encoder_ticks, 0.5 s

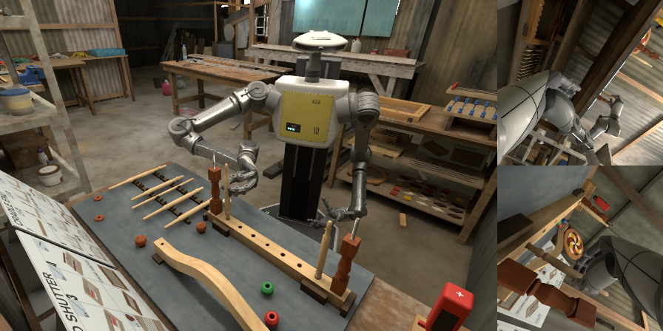R joints 54 53 -78 125 -31 -69 10, 648 -127 926, 93 -37 -1, 37 93 1, 13, tips 16 35 134, 25 63 136, 7 64 135, -11 47 60. L joints -40 10 -5 101 142 -62 18, 260 138 634, 32 -56 77, -84 22 50, 104, tips 9 10 133, 25 -112 135, 6 -113 135, -11 -113 131. Torso joints 571. Base. Camera 1268 165 1395, -82 -30 -49, -36 93 2
2664,2649,1162,3470,1697,1263,2165,13,16,35,134,25,63,136,7,64,135,-11,47,60,1599,2158,1989,3194,3669,1344,2250,104,9,10,133,25,-112,135,6,-113,135,-11,-113,131,571,0,0,2048

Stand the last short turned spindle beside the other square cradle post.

2648,2643,1158,3456,1676,1271,2175,0,17,52,128,24,54,133,6,56,132,-11,47,60,1598,2158,1989,3194,3669,1344,2250,104,9,10,133,25,-112,135,6,-113,135,-11,-113,131,571,0,0,2048
